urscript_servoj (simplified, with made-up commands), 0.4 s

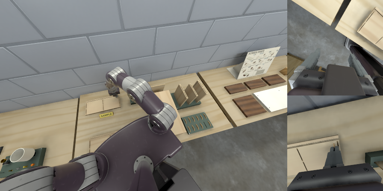R joints -14 67 21 61 -6 27 -142, 543 -82 841, 8 -3 -100, -34 -94 0, 3. L joints 81 12 28 122 0 18 -81, 104 463 1025, 0 0 -100, 1 -100 0, 94. Torso joints 819. Base. Head -34 60. Camera -3 -36 1678, 41 -28 -87, -57 -82 0
right: servoj([-0.2357, 1.1661, 0.3605, 1.0649, -0.0964, 0.4797, -2.4708])
right: rq_move(248)
left: servoj([1.4172, 0.2044, 0.4959, 2.1323, 0.0069, 0.3076, -1.4175])
left: rq_move(0)
set_torso([0.819])
set_base([0.000, 0.000, 0.0000])
set_head([-0.6009, 1.0496])

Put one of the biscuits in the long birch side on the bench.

right: servoj([-0.2245, 1.1756, 0.3458, 1.1429, -0.1148, 0.3955, -2.4703])
right: rq_move(255)
left: servoj([1.4167, 0.1985, 0.5062, 2.1258, 0.0066, 0.3098, -1.4168])
